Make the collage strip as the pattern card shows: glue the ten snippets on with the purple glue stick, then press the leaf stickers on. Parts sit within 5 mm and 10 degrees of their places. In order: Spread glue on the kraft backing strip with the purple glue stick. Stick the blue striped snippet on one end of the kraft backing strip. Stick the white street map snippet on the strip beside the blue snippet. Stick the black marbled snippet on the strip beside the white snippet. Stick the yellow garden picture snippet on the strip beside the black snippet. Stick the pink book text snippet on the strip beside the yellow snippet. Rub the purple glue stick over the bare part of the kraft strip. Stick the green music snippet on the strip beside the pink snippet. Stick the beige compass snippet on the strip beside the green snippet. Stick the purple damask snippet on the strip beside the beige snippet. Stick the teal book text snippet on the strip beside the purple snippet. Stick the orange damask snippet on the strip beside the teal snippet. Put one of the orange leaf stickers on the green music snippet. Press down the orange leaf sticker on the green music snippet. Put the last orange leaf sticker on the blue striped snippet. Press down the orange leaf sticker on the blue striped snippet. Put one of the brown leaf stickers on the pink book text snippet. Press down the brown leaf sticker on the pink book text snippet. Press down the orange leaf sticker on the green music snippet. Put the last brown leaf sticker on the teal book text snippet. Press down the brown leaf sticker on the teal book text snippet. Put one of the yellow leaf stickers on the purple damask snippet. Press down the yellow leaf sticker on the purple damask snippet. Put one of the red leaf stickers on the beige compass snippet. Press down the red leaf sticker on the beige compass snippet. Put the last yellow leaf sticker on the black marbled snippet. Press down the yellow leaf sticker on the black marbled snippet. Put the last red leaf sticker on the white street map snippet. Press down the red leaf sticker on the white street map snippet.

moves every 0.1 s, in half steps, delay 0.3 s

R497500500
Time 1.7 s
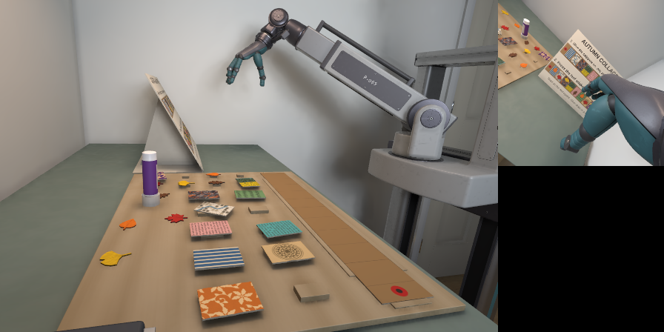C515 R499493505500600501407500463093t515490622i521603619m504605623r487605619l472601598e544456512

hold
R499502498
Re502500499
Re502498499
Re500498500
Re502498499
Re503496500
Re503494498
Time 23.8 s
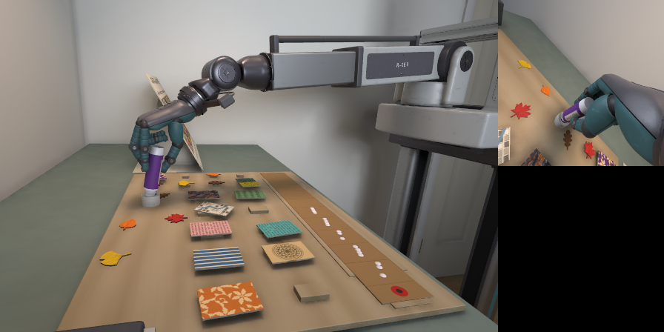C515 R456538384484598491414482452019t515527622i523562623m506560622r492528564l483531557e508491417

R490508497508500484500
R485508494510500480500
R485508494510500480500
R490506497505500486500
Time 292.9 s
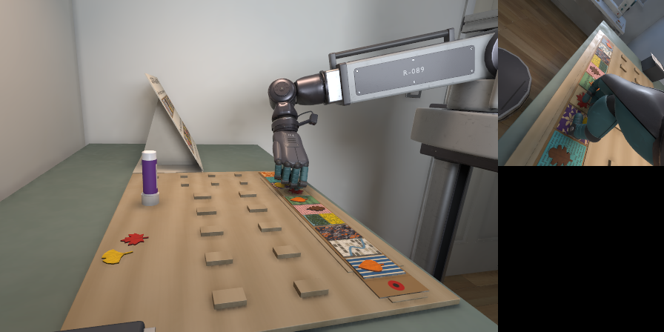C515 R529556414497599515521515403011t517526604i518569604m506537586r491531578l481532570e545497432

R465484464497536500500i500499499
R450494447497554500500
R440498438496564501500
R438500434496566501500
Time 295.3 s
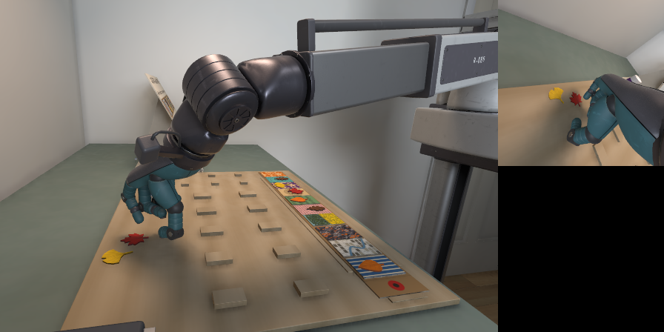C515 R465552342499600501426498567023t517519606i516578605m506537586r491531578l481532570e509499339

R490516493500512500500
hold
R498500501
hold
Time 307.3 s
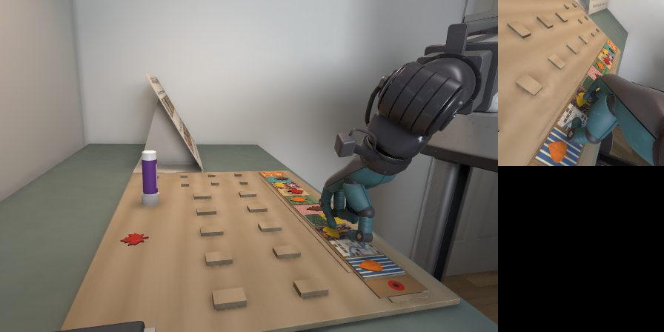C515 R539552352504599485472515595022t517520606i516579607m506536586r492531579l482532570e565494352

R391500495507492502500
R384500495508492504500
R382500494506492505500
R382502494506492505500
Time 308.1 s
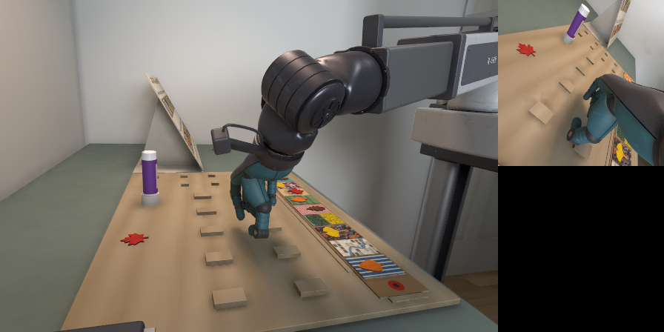C515 R496551350503600495463505593021t517520606i516576605m506536586r492531579l482532570e528496343

R391502495506492505500
R404502495504492505500
R419504496504494505500
R444512499502496503500
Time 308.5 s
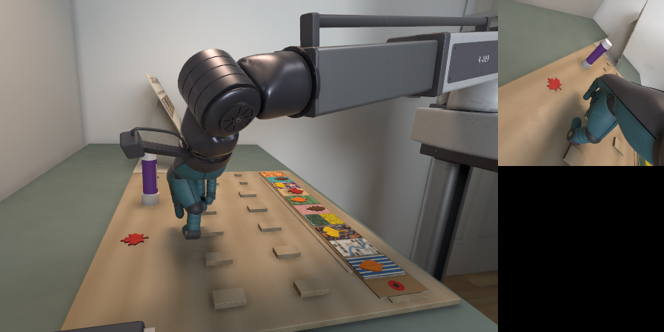C515 R473551348501600501458500591021t517520606i516576605m506536586r492531579l482532570e508498339

R466520498
R484516499501498502500
R496508501
hold
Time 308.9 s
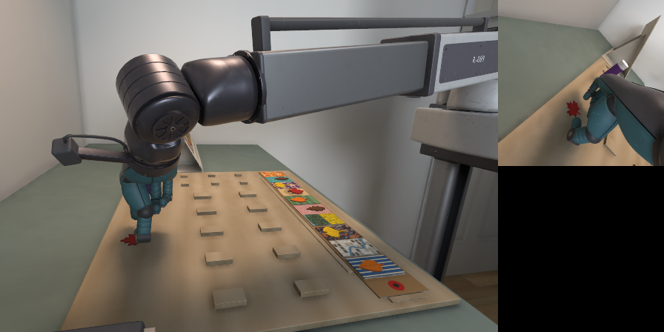C515 R460554347499600502455498589021t517520606i516576605m506536586r492531579l482532570e497501337

hold
hold
R501510502t500502498i501497500
R501520502t500504498i501495500
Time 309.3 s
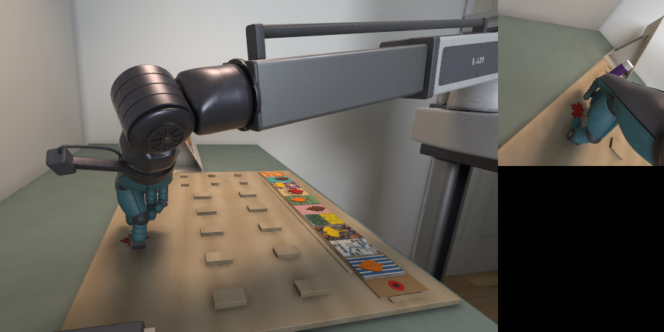C515 R460555347499600503454497589021t517520606i516576605m506536586r492531579l482532570e497502336

R501518502
Rt500504499i500495500
Rt500504500i500495500
Ri500495500
Rt501503500i501495500
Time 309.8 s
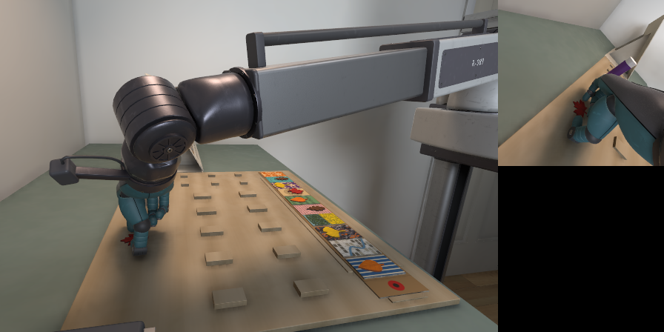C515 R460558347499600503454497589015t517523604i517572605m506536586r492531579l482532570e497505337

Rt501501500i501495500
Rt500499499i500499499
Rt500502499i500496498m500499498r500499497l501500498
Rt500503499m500498496r500499496l501499496
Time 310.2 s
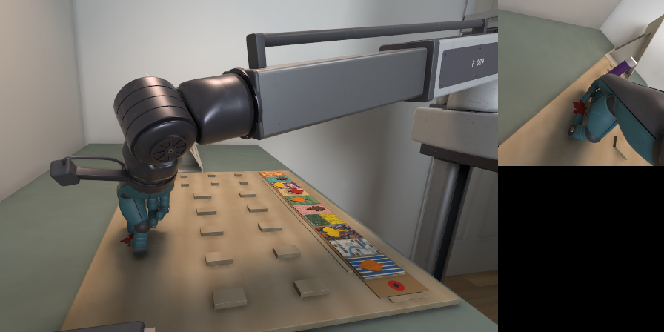C515 R460557348499600503454497589010t517526604i518567606m506536586r492531579l482532570e498504337

Rt500504499i501495498m500498496r500499496
Rm500498496r500499496l501499496
Ri501494498m500498496r500499496l501499496
R499498498t500501500m501499496r500499496
R499496498m501499496r500499496l501500496
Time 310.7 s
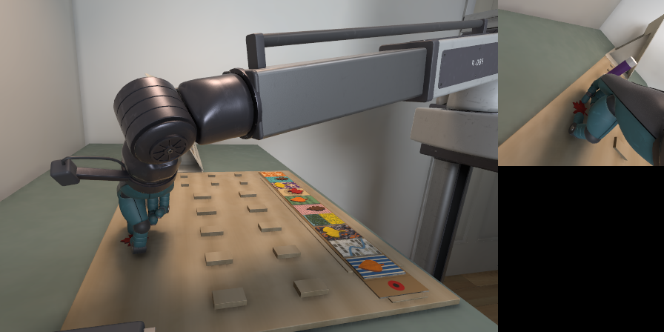C515 R460558348499600503454497589005t517530603i518566605m506534582r492530575l483531566e497505337

R500496500t501502500i501495498m500499496r500499496
R500492503t500503500i500497499m500499496r500499496l501500497
R498488501t500500501i500500501m499504510r499503508l499502510
R498490501t500502501i500498501r499503509
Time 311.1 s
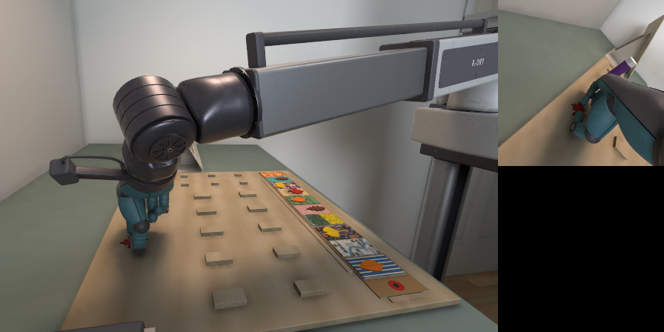C515 R460557347499600503454497589001t518531603i519561603m507532577r492529570l483531561e497504336

Rt500504501i500496500
hold
Rt500505500i501496499
Rt500504500i501496499l500500501
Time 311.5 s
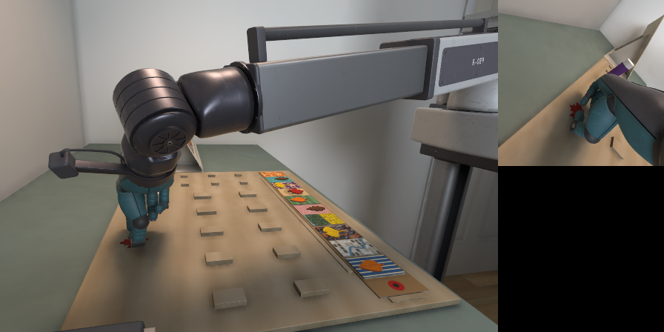C515 R460555347499600503454497589000t518534604i519558604m506536586r491532578l482532569e497503337

R498496501t500498500i499506501
R498486501t500493500i498510502
R500482503t500489500i498513502
R500488503t499488500i498512501
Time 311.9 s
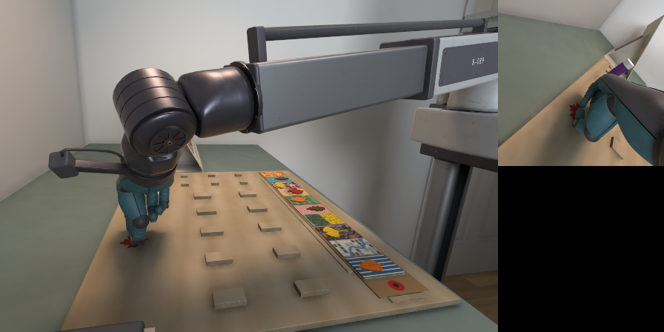C515 R460555347499600503454497589000t518538604i520555603m506536587r491532579l482532570e497502337

Rt499489502i499511501
Rt499492501i499509500
hold
hold
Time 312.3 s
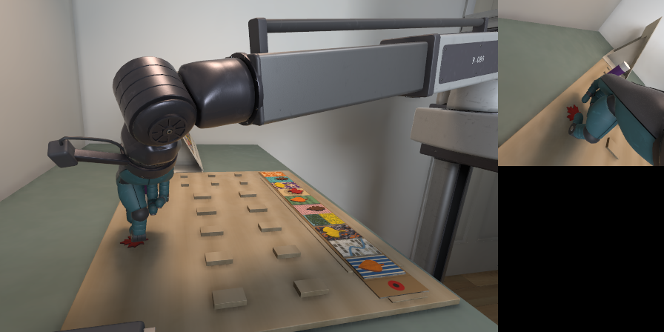C515 R460553348499600503454497589011t517526604i517569605m506536587r491532579l482532570e498500337

Rt500499500
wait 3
R495500506 B499503500
R490500513 B498506500
R488498517 B497509500
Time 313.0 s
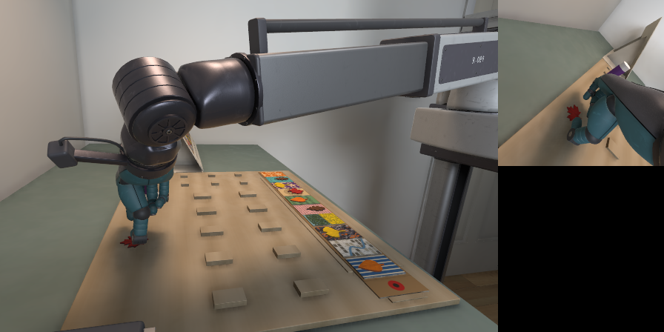C515 R460553348499600503454497589021t517520605i517576605m506536587r491532579l482532570e497500337

R486498518 B496511500
R483500520 B496512500
R485500519 B496512500
R486500515 B497510500
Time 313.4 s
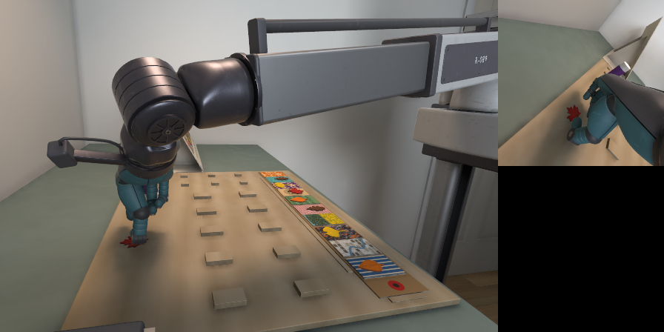C515 R460553348499600503454497589021t517520605i517576605m506536587r491532579l482532570e497500337

R493500510 B498506500
R495500506
hold
hold
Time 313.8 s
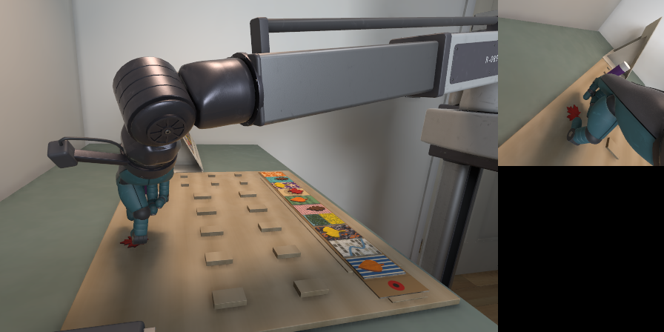C515 R460553347499600503454497589021t517520605i517576605m506536587r491532579l482532570e498500336

hold
R500494497500508500500
R501490492500516500500
R501504492500514500500
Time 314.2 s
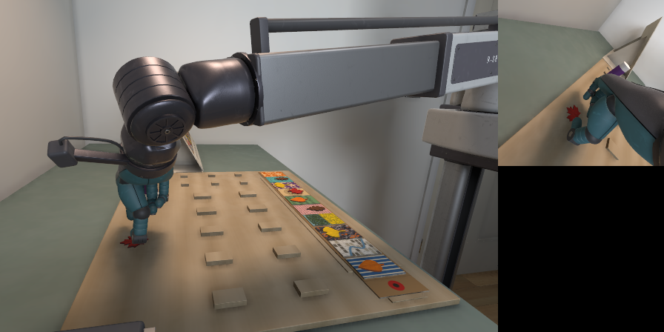C515 R460553348499600503454497589021t517520605i517576605m506536587r491532579l482532570e498500336

R501518494500510500500
R500518497
hold
hold
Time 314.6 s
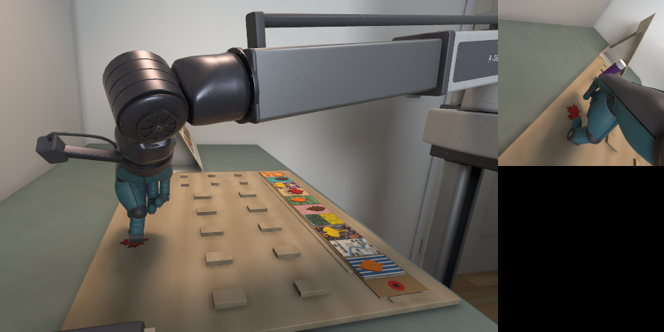C515 R460553346499600503462497592021t517520605i517576605m506536587r491532579l482532570e496501333

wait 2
R498512501t500503499i500497500
R498522501500498500500t500504498i500495500
R498518501t500504499
Rt501504499i501495500
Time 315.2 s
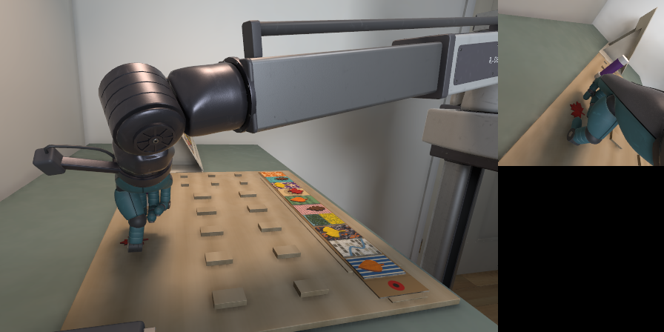C515 R461555346499600503463497593021t517520605i517576605m506536587r491532579l482532570e496502333

Rt501504500i501495500
Ri501495500
Rt500502500i500495500
Rt500497500i500498500
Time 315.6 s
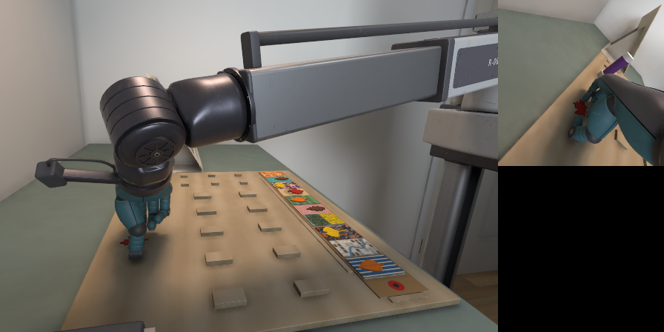C515 R460558346499600503462497593013t517525604i517571605m506536587r491532579l482532570e496505333

Rt500500499i500498499m500500499r500499498
Rt500503499i501495498m500499496r500499496l501499497
R500502500t500506498i501493497m500498496l502499496
Rm500498496r500499496
Rt500505499i501492497m500498496r500499496l502500496
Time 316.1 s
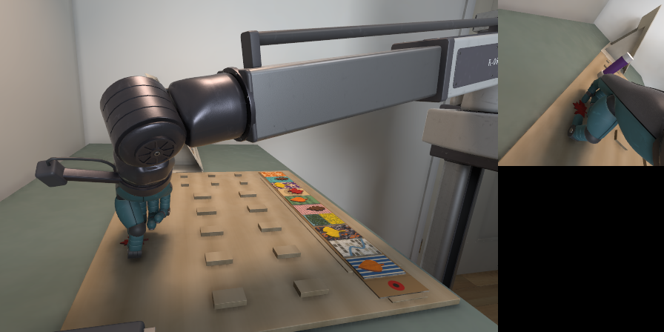C515 R460558346499600503462497593010t517526603i518568605m506536585r491531578l482532570e496505333

R502500499m500498496r500499496l501499496
R500498497i501492497m500499496r500499496l501499496
R500496497m501499496r500499496l501499496
Rt501503500i501494498m501499496r500499496l501500497
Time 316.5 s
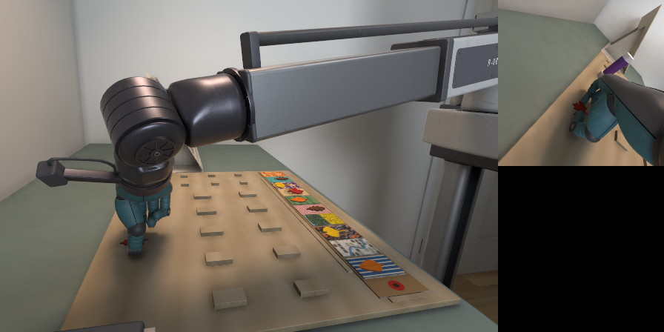C515 R460558347499600503463497593002t517532602i518566605m506533580r491530573l483531564e496505333

R500492503t501504500i501496499m500499496r500499496l500500497
Rt500500502i500500502m499504510r500502508l498502511
R498496501t499501502i500498501
Rt499503501i500497500
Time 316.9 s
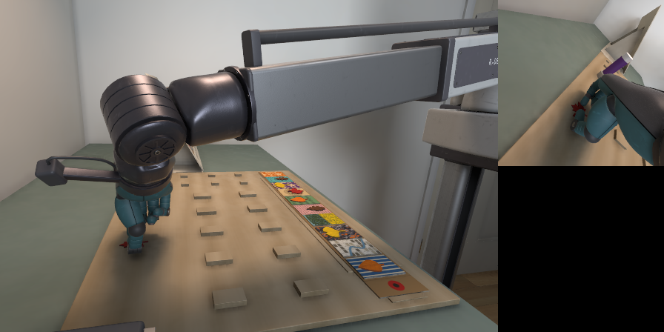C515 R461557346499600503462497593000t518536602i519557602m507532575r492529569l484530559e496504333

Rt500504500
Rt500502500i500502501
R500490503t500496500i499507502m500500501
R500478503t500492501i498510502
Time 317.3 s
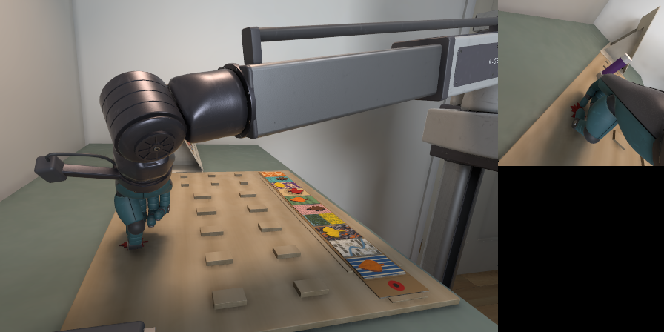C515 R460556346499600503462497593000t517538604i520555603m506536586r491531578l482532571e496504333

R500478503t500489500i498511501
R498488501t499489501i498511501
Rt499489502i499511500
Rt499491501i499509500
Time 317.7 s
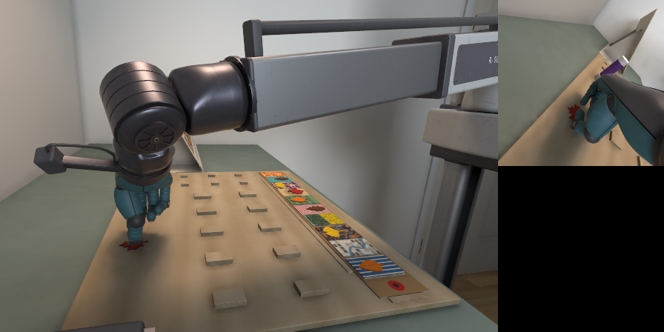C515 R460553346499600503462497593003t517532604i518564605m506536587r491531579l482532571e496501333

hold
Rt500498500
hold
hold
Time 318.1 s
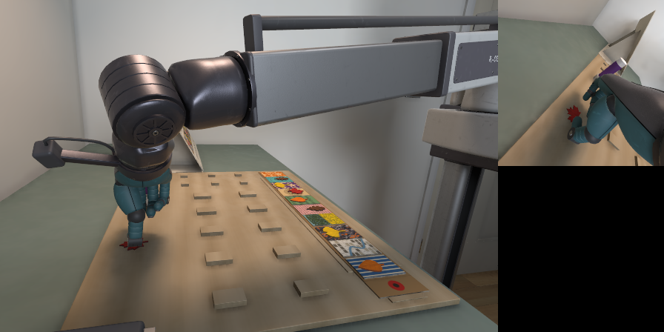C515 R460553346499600503462497593021t516520605i517576605m506536587r491531579l482532571e496500333

R502496496
R504494489503500500500
R503502490
R502516496
R500516500
hold
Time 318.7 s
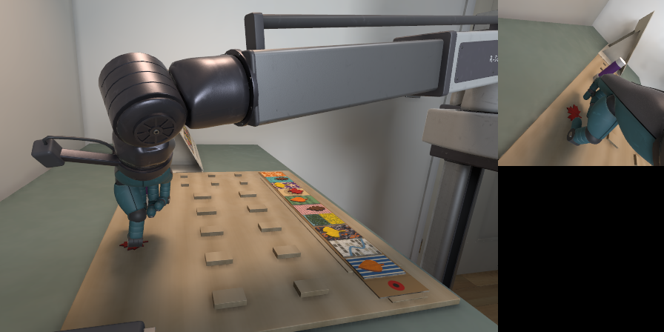C515 R461552344498600504462495593021t516520606i517577605m506536587r491531579l482532571e497500331

hold
hold
hold
R498512504501500502500t500503498i500497500
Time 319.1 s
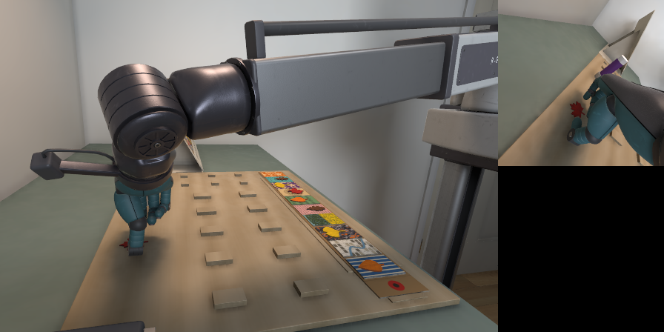C515 R461554344498600505463495593021t516520606i517577605m506536587r491531579l482532571e497502331

R498524504501498502500t500504498i500495500
R498520504t501504498
Rt501505499i501495500
Rt501504500i501495500
Rt501504500i501495500
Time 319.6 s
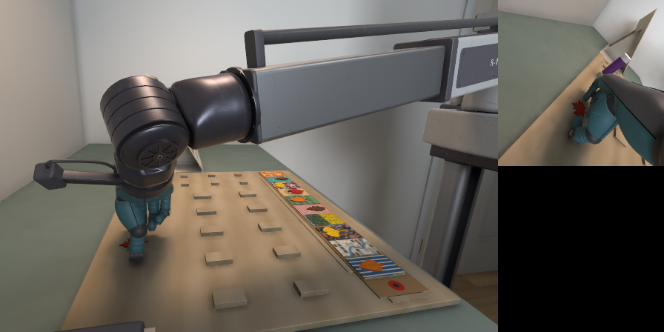C515 R461558345498600505462494592016t517523604i517573605m506536587r491531579l482532571e497505331

Ri500495500
Rt500500501i499500500
Rt500500499i500497499m500500499r500500498l501500499
Rt500502499i501496498m500498496r500499496l502499497
Rl502499496
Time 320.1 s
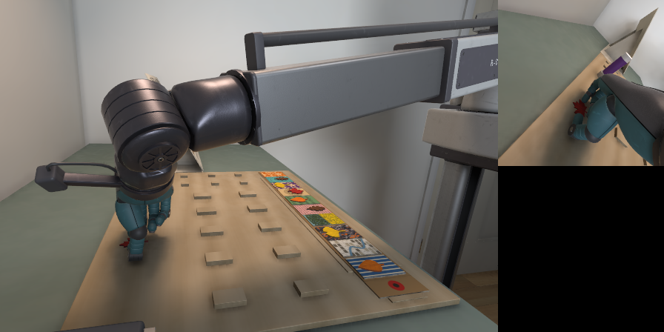C515 R461558345498600505462494592010t517526604i517568605m506536586r491531578l482532570e497505331

Rt500504499i501495498m500498496r500499496l502499496
Rm500498496r500499496l502499496
R498500501i501494498m500498496r500499496l501499496
R498498501m500499496r500499496l501500497
R498496501m500499496r500499496l501500498
R498494501m500499496r500499496l501501498
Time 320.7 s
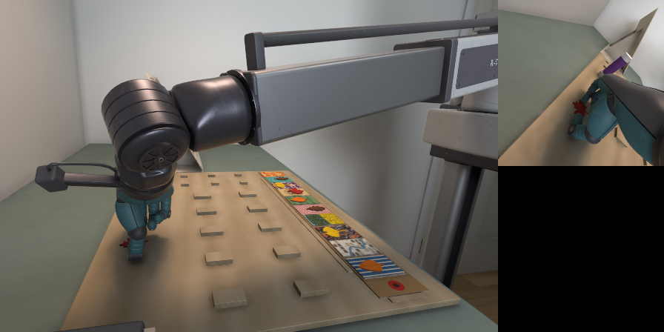C515 R461558345498600505462494592009t518527604i518568605m506533581r492530574l484530565e497505331

R498492501
R500490500m500500497r500500496l500501499
R500486500
R498486501
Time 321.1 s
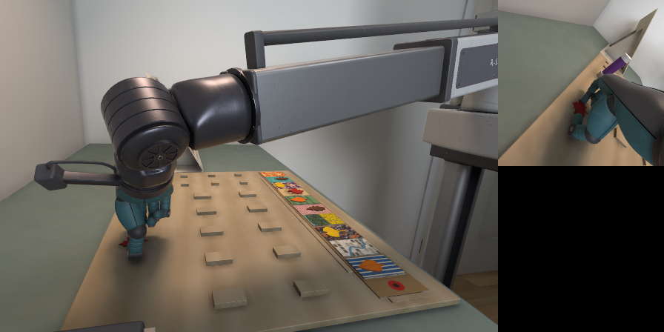C515 R461557345498600505462494592008t518527604i518568606m506532577r492529570l484530561e497505331

Rm500501498r500500497l500500499
R500498503
hold
hold
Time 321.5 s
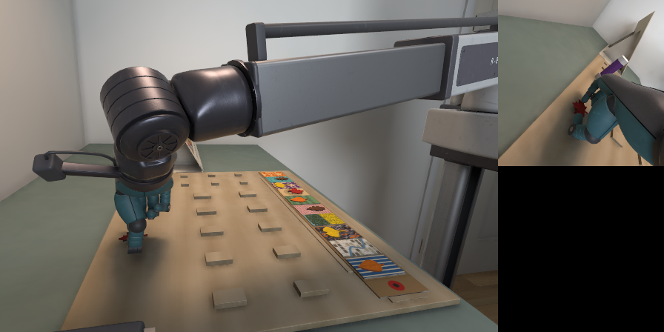C515 R461554345498600505462494592008t518527604i518568606m506532574r492529568l483531559e497502331

hold
R508488501500492500500
R517480502500482500500
R528482504499472498500
R535492503499464498500
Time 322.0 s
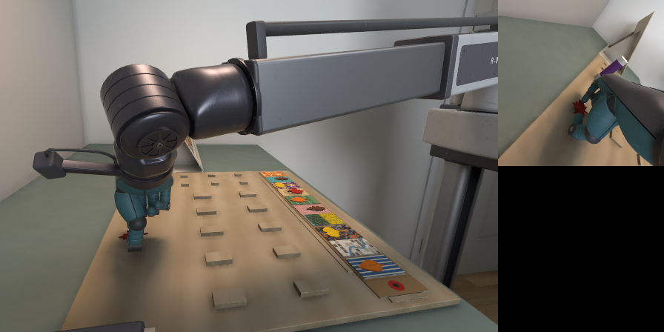C515 R461554345498600505461494592008t518527604i518568606m506533572r492529566l483531558e498502331

R538498501498460501500
R538500501498460501500
R538500504500462500500
R538500504499462498500
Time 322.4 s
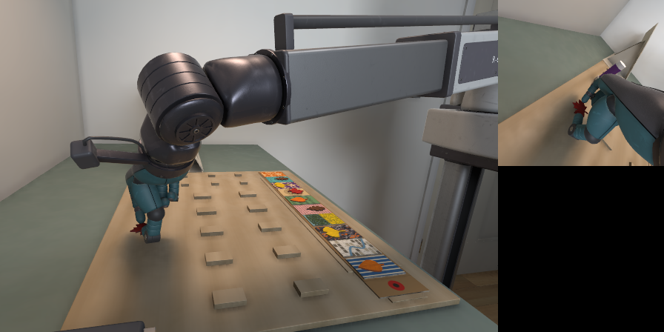C515 R466551345498600504445495584008t518527604i518568606m506533572r492529566l483531558e506499335

R537500502499460498500
R537498502497460500500
R538498504498462501500
R538500504500462500500
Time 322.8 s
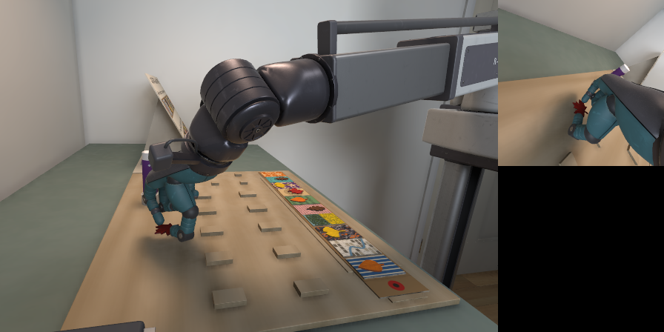C515 R475551345497600503422495562008t518527604i518568606m506533572r492529566l483531558e523499344

R538500504499462498500
R538500504499460498500
R538500504499460498500
R537500502499462498500
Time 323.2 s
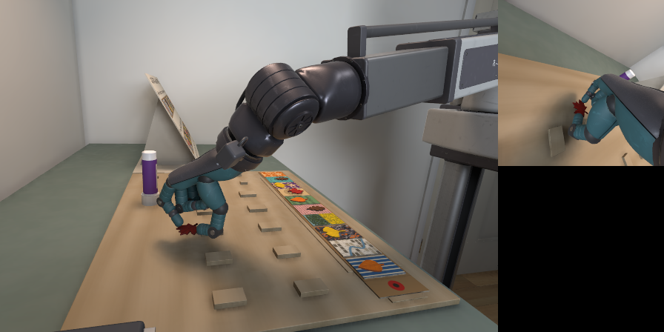C515 R483551346496600502408495538008t518527604i518568606m506533572r492529566l483531558e534498352

R535500503499462498500
R535500503499462498500
R537500502497460500500
R537500502499460498500
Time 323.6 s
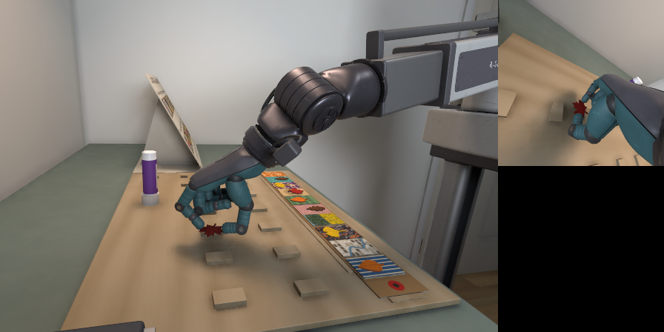C515 R491551346496600501401496511008t518527604i518568606m506533572r492529566l483531558e543498360

R538500504499462498500
R538500504499462498500
R537500502499462498500
R535500503499460498500
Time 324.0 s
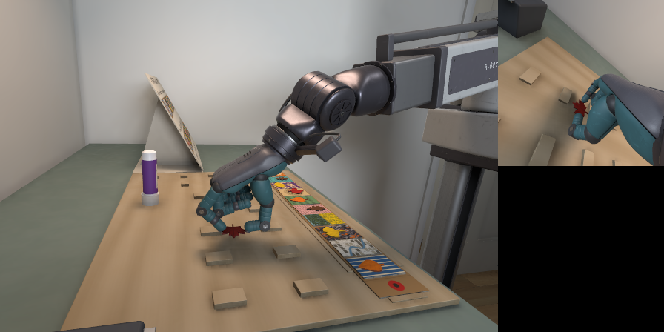C515 R499551347497600500402497482008t518527604i518568606m506533572r492529566l483531558e550497368

R535500503499460498500
R537500502499460498500
R537502502500462497500
R538502504500462497500
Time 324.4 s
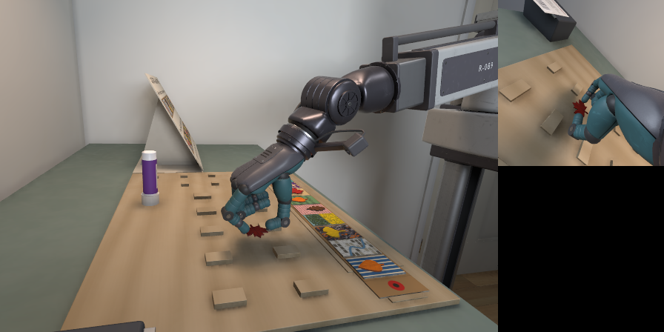C515 R507551347497600499409497459008t518527604i518568606m506533572r492529566l483531558e553497374

R537500502500460497500
R537500502499460498500
R535500503499460498500
R537500502500460497500
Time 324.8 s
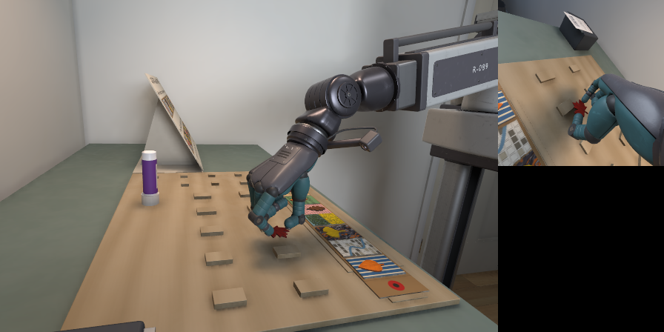C515 R516551347498600499426498432008t518527604i518568606m506533572r492529566l483531558e557496380

R537500502500460497500
R537500502502460499500
R537500502502462499500
R537500502500462497500
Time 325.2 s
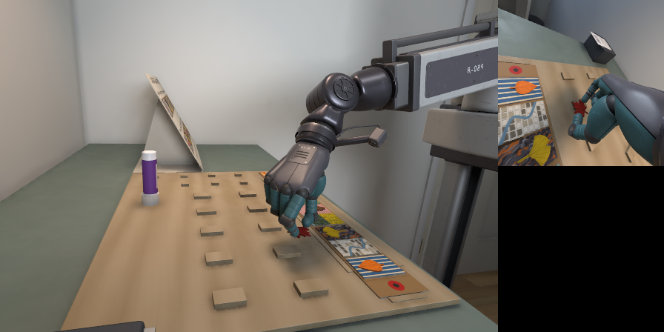C515 R524551348499600499449498414008t518527604i518568606m506533572r492529566l483531558e558496384

R535502503500460497500
R537502502500460497500
R537500502500460497500
R537500502500460497500
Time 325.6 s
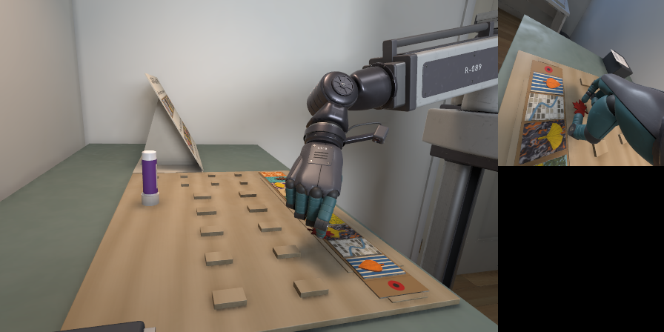C515 R532551348499600499474499403008t518527604i518568606m506533572r492529566l483531558e558496386

R537500502502460499500
R536504501502462499500
R531510501502468499500
R522516503500474497500
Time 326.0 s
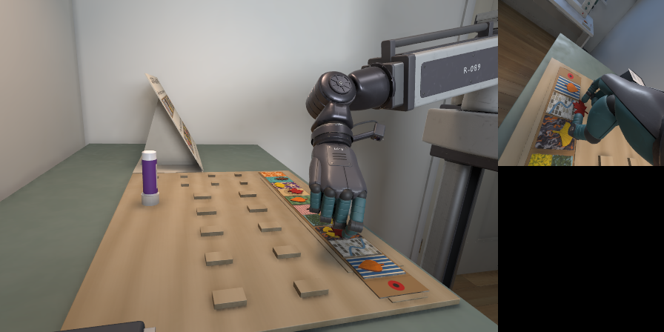C515 R540551349499600499503499400008t518527604i518568606m506533572r492529566l483531558e558496386

R511512502
R503506500
hold
hold
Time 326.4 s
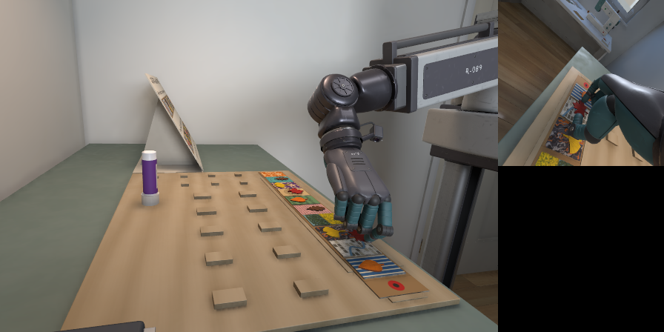C515 R546553349500600500524500403008t518527604i518568606m506533572r492529566l483531558e558498384

R498500501500498500500
hold
R498500501500500500500
hold
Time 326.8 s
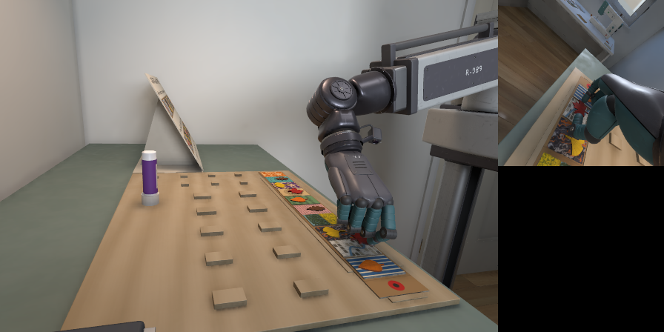C515 R546554349500600500525500403008t518527604i518568606m506533572r492529566l483531558e558498384

R496502501
R493508500500502500500
R490516500500504500500
R493516500500504500500
R496512501
R497506500
